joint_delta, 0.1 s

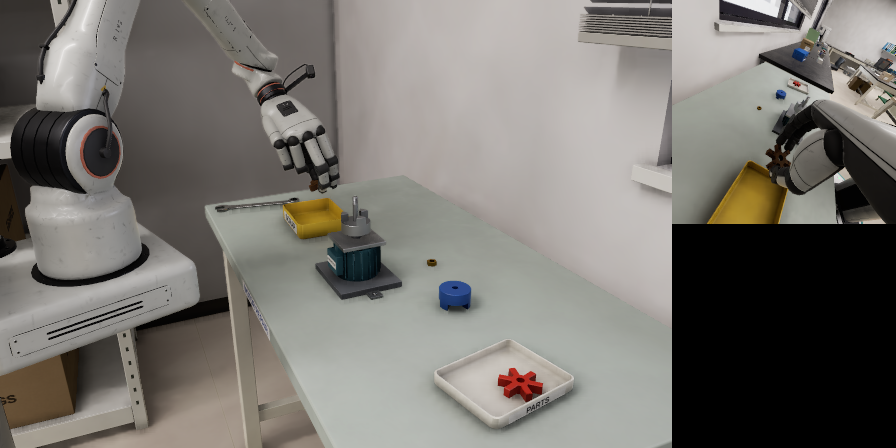R joints -28 28 103 -66 91 130, 574 89 933, 22 -14 -97, -26 -96 8, 40, tips 22 36 176, 33 97 177, 9 96 178, -14 60 80, -31 60 73. Torso joints 526. Camera -153 -892 1314, 57 73 -37, 78 -62 -4

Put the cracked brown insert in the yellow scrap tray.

R462561455497487565485t501518496i499493498m500489496r500500500l501500500
